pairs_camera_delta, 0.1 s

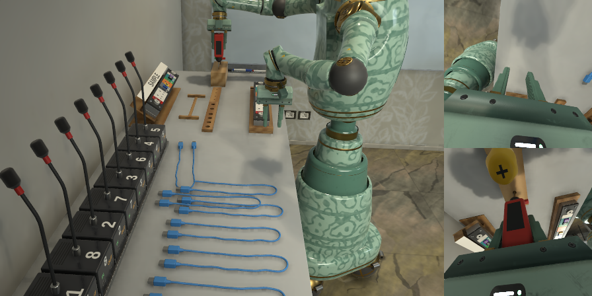R -15 -476 1953, -3 99 14, 100 4 -6, 42. L 165 -82 1366, -1 88 47, -100 -4 6, 35. Base. Camera 1474, 1 -88 -47

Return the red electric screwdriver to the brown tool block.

R: position x=+1 y=+10 z=+4 rotation rx=+0.1 ry=-0.2 rz=+0.3 grip=-10 | L: position x=+1 y=+0 z=-1 rotation rx=+0.1 ry=+0.0 rz=+0.1 | base forward=+0 left=+0 turn_left=+0.0
